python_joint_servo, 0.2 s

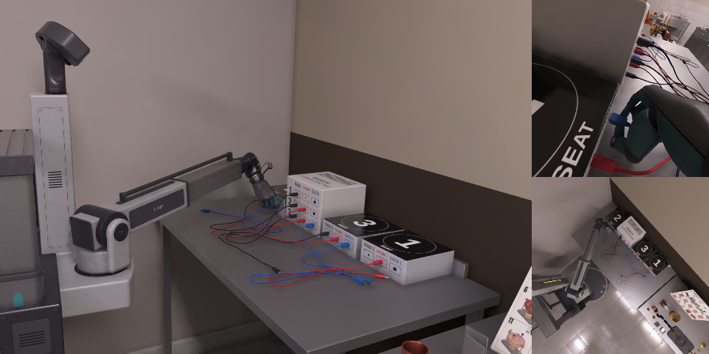R joints -34 95 317 -38 -97 128, 794 353 30, 37 9 -93, 1 -100 -9, 0, tips 17 35 104, 19 60 103, 7 32 70, -8 28 64, -17 31 56. Torso joints 452. Base. Camera -96 -1541 683, 40 89 -24, 92 -40 3
arm.servo_j([-0.595, 1.656, 0.317, -0.655, -1.689, 2.235])
arm.gripper.move(0.000)
arm.move_thumb(0.017, 0.035, 0.104)
arm.move_index(0.019, 0.060, 0.103)
arm.move_middle(0.007, 0.032, 0.070)
arm.move_ring(-0.008, 0.028, 0.064)
arm.move_little(-0.017, 0.031, 0.056)
torso.move(0.452)
base.move(0.000, 0.000, 0.000)

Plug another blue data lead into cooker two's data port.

arm.servo_j([-0.592, 1.656, 0.317, -0.656, -1.690, 2.226])
arm.move_thumb(0.020, 0.056, 0.091)
arm.move_index(0.023, 0.039, 0.088)
arm.move_ring(-0.008, 0.029, 0.063)
arm.move_little(-0.016, 0.031, 0.057)
